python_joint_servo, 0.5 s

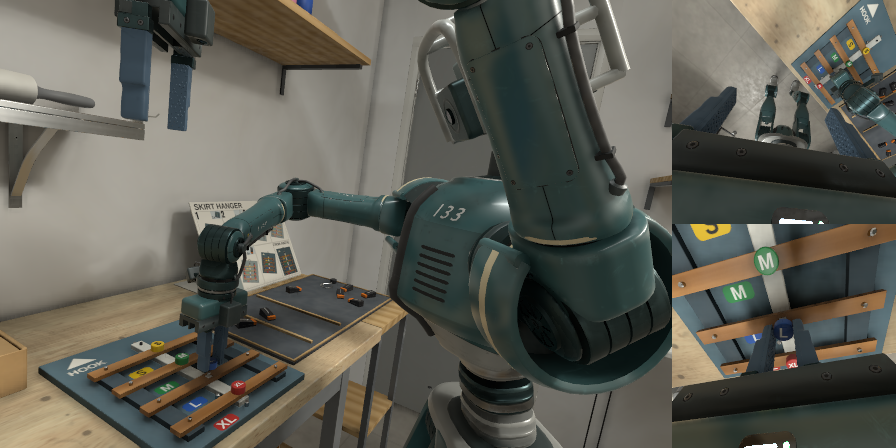R joints 90 33 -102 104 -93 78 105, 435 -111 63, 0 1 -100, -57 -82 -1, 23. L joints 147 12 -129 62 -32 101 -144, 467 112 454, 0 0 -100, 0 -100 0, 110. Torso joints 461. Base. Camera 317 542 425, -11 -98 -15, -99 9 13
right.servo_j([1.577, 0.583, -1.786, 1.816, -1.616, 1.354, 1.841])
right.gripper.move(0.023)
left.servo_j([2.570, 0.202, -2.254, 1.089, -0.566, 1.767, -2.507])
left.gripper.move(0.110)
torso.move(0.461)
base.move(0.000, 0.000, 0.000)

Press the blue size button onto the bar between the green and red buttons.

right.servo_j([1.577, 0.579, -1.785, 1.808, -1.611, 1.362, 1.679])
right.gripper.move(0.014)
